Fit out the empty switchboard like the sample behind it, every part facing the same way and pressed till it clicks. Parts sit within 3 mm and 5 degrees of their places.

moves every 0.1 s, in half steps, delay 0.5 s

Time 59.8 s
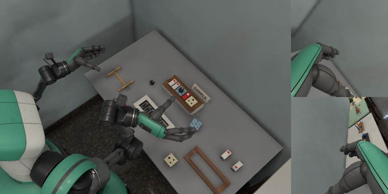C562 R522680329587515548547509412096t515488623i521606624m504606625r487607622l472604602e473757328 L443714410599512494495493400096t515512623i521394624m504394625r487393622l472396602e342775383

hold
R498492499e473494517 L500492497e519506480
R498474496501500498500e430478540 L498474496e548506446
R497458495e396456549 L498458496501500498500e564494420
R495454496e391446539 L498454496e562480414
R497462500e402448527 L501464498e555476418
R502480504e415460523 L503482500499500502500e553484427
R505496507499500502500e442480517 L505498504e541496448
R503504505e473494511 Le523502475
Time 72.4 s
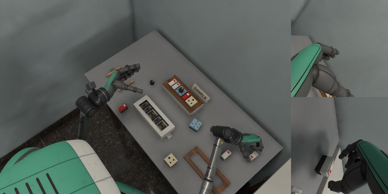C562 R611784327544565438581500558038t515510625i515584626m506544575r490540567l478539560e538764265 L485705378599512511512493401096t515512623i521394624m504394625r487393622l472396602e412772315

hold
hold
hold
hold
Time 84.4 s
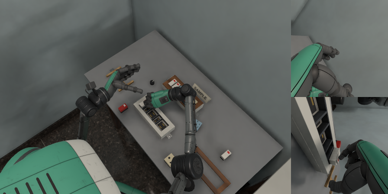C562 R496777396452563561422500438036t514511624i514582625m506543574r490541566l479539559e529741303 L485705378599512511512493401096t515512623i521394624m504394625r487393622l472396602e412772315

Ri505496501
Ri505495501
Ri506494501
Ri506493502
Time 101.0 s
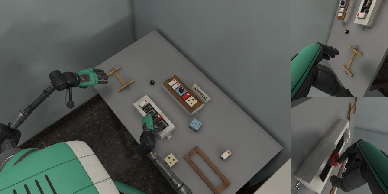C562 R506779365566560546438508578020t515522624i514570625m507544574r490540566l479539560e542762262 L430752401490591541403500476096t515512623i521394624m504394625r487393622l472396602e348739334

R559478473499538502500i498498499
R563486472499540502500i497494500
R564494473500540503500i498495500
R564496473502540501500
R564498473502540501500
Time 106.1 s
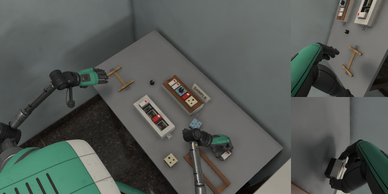C562 R581789329546567442578500562026t515517624i515573625m507544574r490540566l479539559e542763257 L430752401490591541403500476096t515512623i521394624m504394625r487393622l472396602e348739334

Rm500500497r500500497l500500498
R500496500
R499474502i503478494m500500497r500500497l500501498 L500498500
R497446503 L500496500
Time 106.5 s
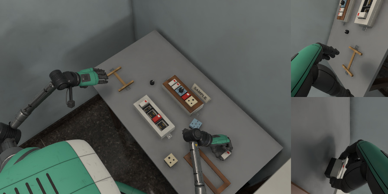C562 R581789329546567442578500562025t515519624i515573625m507544569r490540561l479539556e542763257 L430752401490591541403500476096t515512623i521394624m504394625r487393622l472396602e348739334

R491418511m500500497r500501498l500501498
R482406519498502499500
R466408537e493490562
R455424551m500501499r499501499l500501499e452510580
R451450555500500500500e433520577
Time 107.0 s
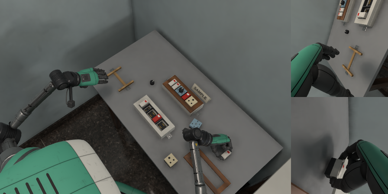C562 R581784329546567442578500562025t515519624i515573625m507544565r491540558l479540553e543762258 L430752401490591541403500476096t515512623i521394624m504394625r487393622l472396602e348739334

R456474547e439514561 L498498499
R473492529r500502499e467506533
hold
hold
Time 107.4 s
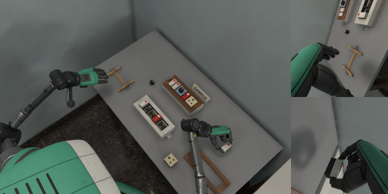C562 R575767335546567442579500562025t515519624i516573625m507544563r491541557l479541552e540761269 L430752401490591541403500476096t515512623i521394624m504394625r487393622l472396602e348739334

hold
L500500500
B500502499
B501508497
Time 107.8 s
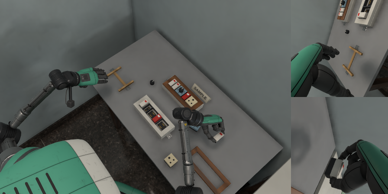C562 R569764342546567441579500562025t515519624i516573625m507545563r490542556l478542551e532763277 L430752401490591541403500476096t515512623i521394624m504394625r487393622l472396602e348739334

B502516494
B502526491
B503534488
B504543486
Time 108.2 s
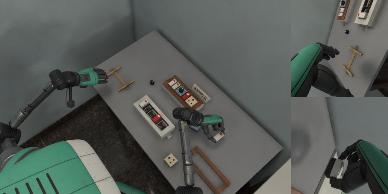C562 R569764342546567441579500562025t515519624i516573625m507545563r490543556l478542551e532763277 L430752401490591541403500476096t515512623i521394624m504394625r487393622l472396602e348739334

B505549483
B505555480
B506559478
B507564477
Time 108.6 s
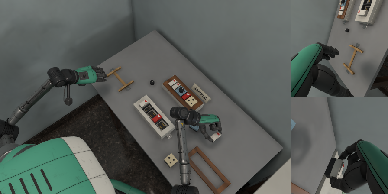C562 R563764343544567440580500560025t515519624i516573625m507545563r490543556l478542551e524763279 L425751405490591541402500478096t515512623i521394624m504394625r487393622l472396602e341739340

B507567477
B507568476
L499500502 B507568476
B507567476
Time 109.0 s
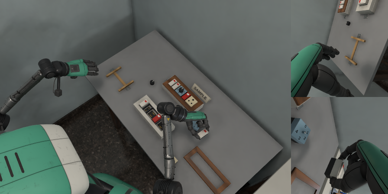C562 R549764346541567438583500556025t515519624i516573625m507545563r490543556l478542551e507763285 L414751416493591542401500483096t515512623i521394624m504394625r487393622l472396602e327739356

B507565477
B506561478
B506557479
R501500498 B505552481
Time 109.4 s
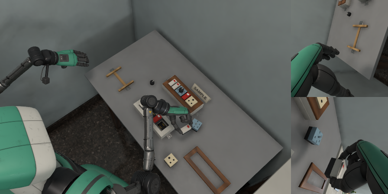C562 R530764352537567435587500550025t515519624i516573625m507545563r490543556l478542551e485763294 L400752431496591542401500490096t515512623i521394624m504394625r487393622l472396602e310739376

B505545484
B504537487
Rt503522495i502479495 B503529490
B501520493
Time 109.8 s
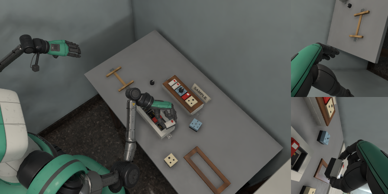C562 R514764359533567433590500545025t515519624i516573625m507545563r490543556l478542551e465763303 L389752445498591542400500496096t515512623i521394624m504394625r487393622l472396602e296739396

B500511496
hold
hold
hold
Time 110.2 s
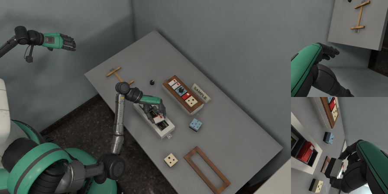C562 R504764364531567432591500541025t515519624i515573625m507545563r490543556l478542551e453763309 L383752455500591542400500500096t515512623i521394624m504394625r487393622l472396602e287739409

hold
hold
hold
hold
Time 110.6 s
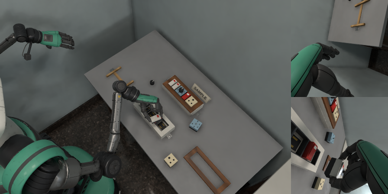C562 R502764364530567432592500540025t516519624i515573625m507545563r490543556l478542551e450763310 L382751456500591542400500501096t515512623i521394624m504394625r487393622l472396602e286739411

hold
R489502519500494500500e487504513
R475506542500488500500e479506525
R462510567500480500500
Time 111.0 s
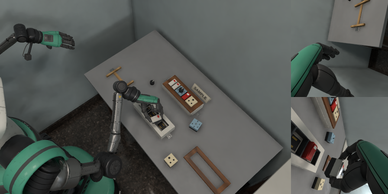C562 R502764364530567432592500540025t516519624i515573625m507545563r490543556l478542551e450763310 L382752456500591542400500501096t515512623i521394624m504394625r487393622l472396602e286739411

R457514579500476500500
R456520581502474501500t501522495
R458528572502476501500
R468530554502482501500
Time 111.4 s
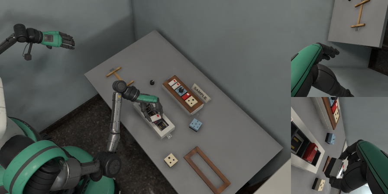C562 R500765368532567433590500544025t516519624i515573625m507545563r490543556l478542551e448763313 L382751456500591542400500501096t515512623i521394624m504394625r487393622l472396602e286739411

R479528535500488500500
R492518516
hold
R500500500
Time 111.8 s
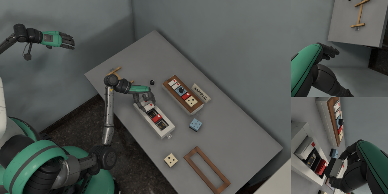C562 R492769383543567439582500558025t516519624i515573625m507545563r490543556l478542551e444763319 L382752456500591542400500501096t515512623i521394624m504394625r487393622l472396602e286739411

hold
Rt500522495
R501498498503500503500
R505500494506498505500
